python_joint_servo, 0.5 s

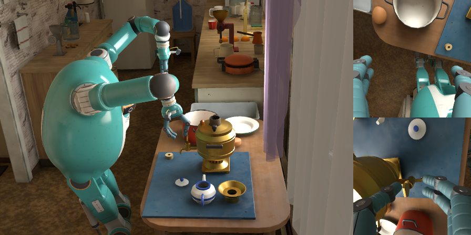R joints 109 59 -96 132 -99 73 114, 371 -129 199, 23 -5 -97, -93 28 -23, 34, tips 0 -26 145, 12 25 146, -12 24 146. L joints 107 79 -68 124 -65 95 -19, 348 206 350, 1 0 -100, 0 -100 0, 126, tips 0 75 145, 12 -74 147, -12 -74 147. Torso joints 474. Camera 232 -1825 1085, 7 90 -43, 99 -10 -6
right.servo_j([1.906, 1.036, -1.669, 2.309, -1.726, 1.277, 1.986])
right.gripper.move(0.034)
right.move_thumb(0.000, -0.026, 0.145)
right.move_index(0.012, 0.025, 0.146)
right.move_middle(-0.012, 0.024, 0.146)
left.servo_j([1.862, 1.380, -1.190, 2.171, -1.139, 1.650, -0.328])
left.gripper.move(0.126)
left.move_thumb(0.000, 0.075, 0.145)
left.move_index(0.012, -0.074, 0.147)
left.move_middle(-0.012, -0.074, 0.147)
torso.move(0.474)

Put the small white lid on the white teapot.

right.servo_j([1.696, 1.198, -1.785, 2.228, -1.756, 1.112, 1.787])
right.move_middle(-0.012, 0.025, 0.146)
left.servo_j([1.858, 1.377, -1.192, 2.169, -1.141, 1.649, -0.329])
torso.move(0.475)
